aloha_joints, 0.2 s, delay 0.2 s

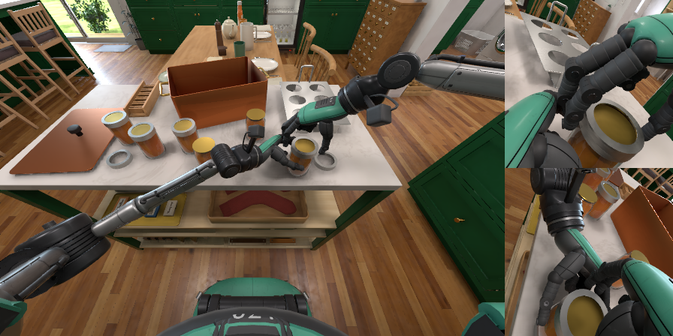R joints 116 63 -107 115 109 -50 -23, 468 -136 102, 0 -1 -100, 38 92 -1, 78, tips 15 0 125, 24 93 125, 6 93 125, -10 41 66, -22 39 60. L joints 45 29 -59 108 42 -31 77, 469 -135 52, -15 -89 -43, -99 17 0, 56, tips 15 -11 125, 24 -81 125, 7 -84 125, -10 -42 56, -22 -41 51. Torso joints 214. Base. Head 0 43. Camera 150 0 415, 61 0 -79, 0 -100 0
[0.784, 0.502, -1.030, 1.892, 0.737, -0.546, 1.349, 0.59, 0.015, -0.011, 0.125, 0.024, -0.081, 0.125, 0.007, -0.084, 0.125, -0.010, -0.042, 0.056, -0.022, -0.041, 0.051, 2.020, 1.099, -1.875, 1.999, 1.900, -0.870, -0.394, 0.81, 0.015, 0.000, 0.125, 0.024, 0.093, 0.125, 0.006, 0.093, 0.125, -0.010, 0.041, 0.066, -0.022, 0.039, 0.060, 0.214, 0.000, 0.000, 0.000, 0.002, 0.752]

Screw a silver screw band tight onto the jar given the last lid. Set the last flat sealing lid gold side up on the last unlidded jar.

[0.786, 0.503, -1.028, 1.898, 0.736, -0.550, 1.351, 0.44, 0.018, -0.049, 0.115, 0.023, -0.062, 0.122, 0.006, -0.066, 0.121, -0.011, -0.042, 0.056, -0.021, -0.041, 0.051, 1.820, 0.865, -1.662, 1.621, 2.255, -1.375, -1.357, 0.82, 0.015, 0.001, 0.125, 0.024, 0.094, 0.125, 0.006, 0.094, 0.125, -0.010, 0.041, 0.066, -0.021, 0.039, 0.060, 0.213, 0.000, 0.000, 0.000, 0.002, 0.751]
